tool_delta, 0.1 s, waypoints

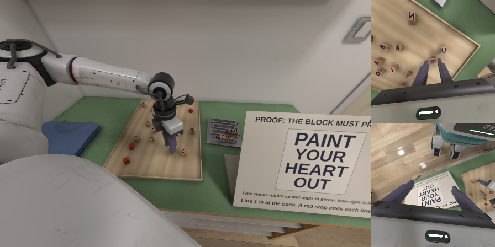R 273 88 62, 0 100 0, -83 0 56, 128. L -61 415 316, 1 100 1, 57 0 -82, 31. Base. Head 34 43. Camera 465, 0 68 74, 100 0 0

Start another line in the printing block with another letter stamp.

L500500517500500501500 B500500500 E499500
